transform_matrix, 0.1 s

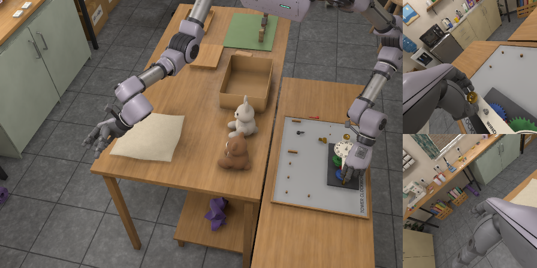R 774 -276 354, 87 -8 -49, -31 -86 -40, 96, tips 15 -12 123, 26 105 124, 5 106 125, -16 106 122, -40 102 103. L 226 435 92, 2 -1 -100, -100 -3 -2, 29, tips 14 -25 124, 22 -69 125, 5 -69 126, -11 -40 66, -27 -38 59. Base. Camera 1211 526 1305, -53 -41 -74, -56 83 -6
right matrix: 0.389 -0.310 0.867 0.774 -0.502 -0.861 -0.082 -0.276 0.772 -0.404 -0.491 0.354; gripper: 0.096; thumb: 0.015 -0.012 0.123; index: 0.026 0.105 0.124; middle: 0.005 0.106 0.125; ring: -0.016 0.106 0.122; little: -0.040 0.102 0.103
left matrix: 0.029 -0.999 0.021 0.226 -0.999 -0.029 -0.015 0.435 0.016 -0.021 -1.000 0.092; gripper: 0.029; thumb: 0.014 -0.025 0.124; index: 0.022 -0.069 0.125; middle: 0.005 -0.069 0.126; ring: -0.011 -0.040 0.066; little: -0.027 -0.038 0.059
base: 0.000 0.000 0.000

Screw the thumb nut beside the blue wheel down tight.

right matrix: 0.389 -0.310 0.867 0.774 -0.502 -0.861 -0.083 -0.276 0.772 -0.403 -0.491 0.354
left matrix: 0.320 -0.947 0.027 0.228 -0.947 -0.320 0.009 0.434 0.000 -0.029 -1.000 0.092; index: 0.022 -0.068 0.125; ring: -0.012 -0.040 0.066
